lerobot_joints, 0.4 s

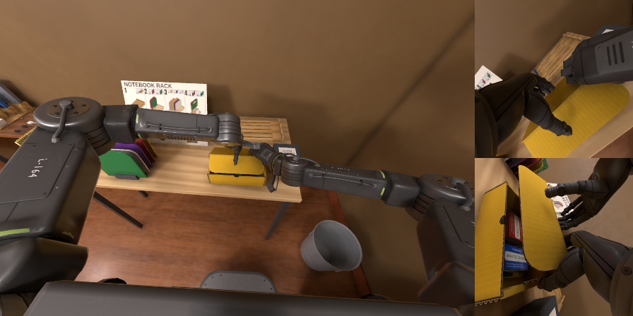R joints 66 45 -92 116 4 -44 47, 541 -64 128, 56 -1 -83, 55 75 36, 64, tips 12 2 105, 17 80 105, 4 76 105, -10 73 102, -23 75 92. L joints 93 26 -103 107 55 -71 83, 522 20 168, -5 1 -100, -99 12 5, 75, tips 12 4 104, 18 -83 105, 4 -83 105, -10 -84 102, -22 -81 89. Torso joints 722. Base. Head 3 50. Camera 132 2 608, 64 3 -77, 5 -100 0
{"right_j1.pos": 66.3, "right_j2.pos": 45.3, "right_j3.pos": -92.4, "right_j4.pos": 116.0, "right_j5.pos": 4.3, "right_j6.pos": -44.3, "right_j7.pos": 47.4, "right_grip.pos": 79, "right_thumb_x.pos": 12.4, "right_thumb_y.pos": 2.1, "right_thumb_z.pos": 104.6, "right_index_x.pos": 17.0, "right_index_y.pos": 80.4, "right_index_z.pos": 104.9, "right_middle_x.pos": 3.7, "right_middle_y.pos": 76.3, "right_middle_z.pos": 105.3, "right_ring_x.pos": -10.4, "right_ring_y.pos": 73.2, "right_ring_z.pos": 102.2, "right_little_x.pos": -23.4, "right_little_y.pos": 74.8, "right_little_z.pos": 91.8, "left_j1.pos": 92.9, "left_j2.pos": 26.3, "left_j3.pos": -102.7, "left_j4.pos": 107.0, "left_j5.pos": 54.5, "left_j6.pos": -71.3, "left_j7.pos": 83.1, "left_grip.pos": 93, "left_thumb_x.pos": 12.0, "left_thumb_y.pos": 4.3, "left_thumb_z.pos": 104.4, "left_index_x.pos": 17.7, "left_index_y.pos": -83.4, "left_index_z.pos": 105.2, "left_middle_x.pos": 3.6, "left_middle_y.pos": -82.9, "left_middle_z.pos": 105.0, "left_ring_x.pos": -10.4, "left_ring_y.pos": -83.6, "left_ring_z.pos": 102.3, "left_little_x.pos": -22.2, "left_little_y.pos": -80.8, "left_little_z.pos": 89.3, "t1.pos": 722.3, "forward.pos": 0.0, "left.pos": 0.0, "turn_left.pos": 0.0, "pan.pos": 2.8, "tilt.pos": 49.7}

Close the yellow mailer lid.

{"right_j1.pos": 66.0, "right_j2.pos": 45.2, "right_j3.pos": -92.4, "right_j4.pos": 115.8, "right_j5.pos": 4.1, "right_j6.pos": -44.2, "right_j7.pos": 47.5, "right_grip.pos": 78, "right_thumb_x.pos": 13.5, "right_thumb_y.pos": 2.9, "right_thumb_z.pos": 104.7, "right_index_x.pos": 17.1, "right_index_y.pos": 79.0, "right_index_z.pos": 105.1, "right_middle_x.pos": 3.7, "right_middle_y.pos": 75.8, "right_middle_z.pos": 105.3, "right_ring_x.pos": -10.4, "right_ring_y.pos": 73.7, "right_ring_z.pos": 102.2, "right_little_x.pos": -23.4, "right_little_y.pos": 74.9, "right_little_z.pos": 92.1, "left_j1.pos": 91.9, "left_j2.pos": 25.2, "left_j3.pos": -108.7, "left_j4.pos": 108.1, "left_j5.pos": 46.5, "left_j6.pos": -68.2, "left_j7.pos": 90.5, "left_grip.pos": 93, "left_thumb_x.pos": 12.6, "left_thumb_y.pos": 4.5, "left_thumb_z.pos": 104.3, "left_index_x.pos": 17.7, "left_index_y.pos": -83.4, "left_index_z.pos": 105.2, "left_middle_x.pos": 3.6, "left_middle_y.pos": -83.0, "left_middle_z.pos": 105.0, "left_ring_x.pos": -10.3, "left_ring_y.pos": -83.2, "left_ring_z.pos": 102.2, "left_little_x.pos": -22.9, "left_little_y.pos": -83.7, "left_little_z.pos": 87.8, "t1.pos": 723.7, "forward.pos": -0.1, "left.pos": 0.0, "turn_left.pos": 0.0, "pan.pos": 2.7, "tilt.pos": 49.7}
